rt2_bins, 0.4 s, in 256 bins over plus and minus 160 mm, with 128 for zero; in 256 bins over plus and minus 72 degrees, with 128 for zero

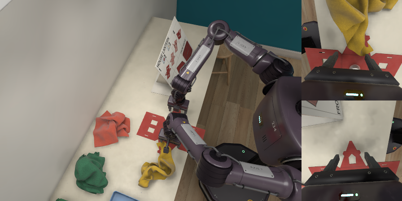R 471 -212 33, 0 0 -100, -96 27 0, 80. L 508 -16 33, 0 0 -100, 96 -28 0, 85. Base. Camera 505 362 1130, 10 -50 -86, -99 -9 -7

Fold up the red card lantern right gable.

0 127 127 117 128 128 128 77 128 128 128 128 128 128 58 128 128 128
